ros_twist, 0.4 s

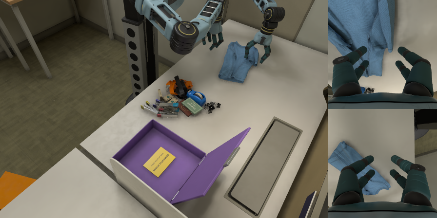R 331 -32 866, -1 5 -100, -88 47 3, 36, tips 19 -26 131, 19 26 131, -19 26 131, -19 -26 131. L 550 55 807, -7 -17 -98, 100 4 -8, 65, tips 19 40 131, 19 -40 131, -19 -40 131, -19 40 132. Base. Camera 611 -1036 1563, -31 56 -77, 88 48 0

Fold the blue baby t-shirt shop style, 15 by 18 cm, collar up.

right_twist: {linear: {x: 0.000, y: 0.000, z: 0.000}, angular: {x: 0.00, y: 0.00, z: 0.00}}
right_gripper: {position: 0.036}
right_thumb: {thumb_x: 0.000, thumb_y: 0.000, thumb_z: 0.000}
right_index: {index_x: 0.000, index_y: 0.000, index_z: 0.000}
right_middle: {middle_x: 0.000, middle_y: 0.000, middle_z: 0.000}
right_ring: {ring_x: 0.000, ring_y: 0.000, ring_z: 0.000}
left_twist: {linear: {x: 0.000, y: -0.011, z: -0.053}, angular: {x: -0.03, y: 0.03, z: -0.01}}
left_gripper: {position: 0.062}
left_thumb: {thumb_x: 0.000, thumb_y: -0.007, thumb_z: 0.000}
left_index: {index_x: 0.000, index_y: 0.007, index_z: 0.000}
left_middle: {middle_x: 0.000, middle_y: 0.007, middle_z: 0.000}
left_ring: {ring_x: 0.000, ring_y: -0.007, ring_z: 0.000}
cmd_vel: {linear: {x: 0.000, y: 0.000}, angular: {z: 0.000}}
